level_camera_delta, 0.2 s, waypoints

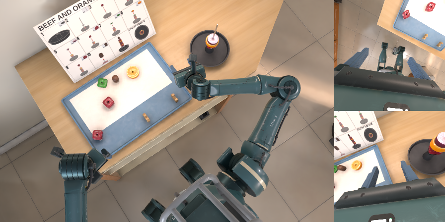R 59 1187 463, -28 68 68, 92 -1 39, 62. L -219 987 45, 0 100 0, 69 0 73, 110. Base. Camera 2153, 0 97 23, 100 0 0

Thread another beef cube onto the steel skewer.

R450508479500491501500 L500500500 B500500500
